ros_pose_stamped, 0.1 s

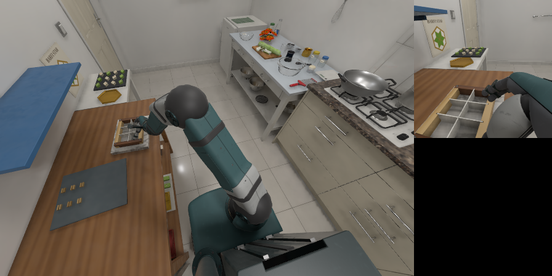R 593 419 146, 11 70 -71, 99 -12 3, 96, tips 15 -12 123, 24 105 124, 6 106 125. Base. Camera 10 155 753, 56 -15 -81, -25 -97 0
pose: {position: {x: 0.5929, y: 0.4194, z: 0.1457}, orientation: {x: -0.688, y: -0.617, z: -0.296, w: 0.240}}
gripper: {position: 0.0960}
thumb: {thumb_x: 0.0147, thumb_y: -0.0117, thumb_z: 0.1227}
index: {index_x: 0.0243, index_y: 0.1053, index_z: 0.1241}
middle: {middle_x: 0.0064, middle_y: 0.1060, middle_z: 0.1251}
base: {forward: 0.0000, left: 0.0000, turn_left: 0.000}

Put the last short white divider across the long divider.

pose: {position: {x: 0.5916, y: 0.4199, z: 0.1455}, orientation: {x: -0.688, y: -0.618, z: -0.294, w: 0.241}}
thumb: {thumb_x: 0.0148, thumb_y: -0.0120, thumb_z: 0.1227}
index: {index_x: 0.0243, index_y: 0.1055, index_z: 0.1240}
middle: {middle_x: 0.0063, middle_y: 0.1063, middle_z: 0.1250}
base: {forward: -0.0001, left: 0.0000, turn_left: 0.000}
